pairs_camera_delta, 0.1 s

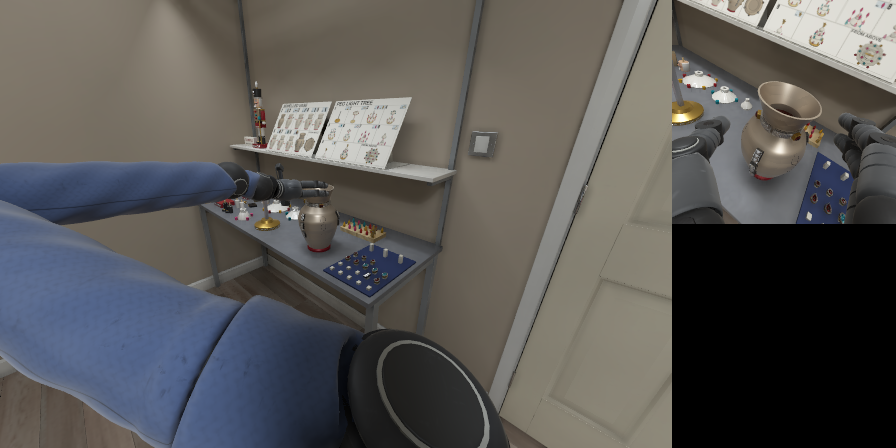R -117 -114 952, 36 -4 93, 93 -11 -36, 143, tips 0 -84 177, 15 82 178, -15 82 178. Base. Head -72 22. Camera 1283, 0 -92 -38

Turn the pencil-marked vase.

position x=+12 y=-35 z=+12 rotation rx=-10.9 ry=-4.8 rz=-0.5 grip=+1 thumb thumb_x=+0 thumb_y=+0 thumb_z=+0 index index_x=+0 index_y=+0 index_z=+0 middle middle_x=+0 middle_y=+0 middle_z=+0 | base forward=+0 left=+0 turn_left=+0.0 | head pan=+0.1 tilt=+0.0
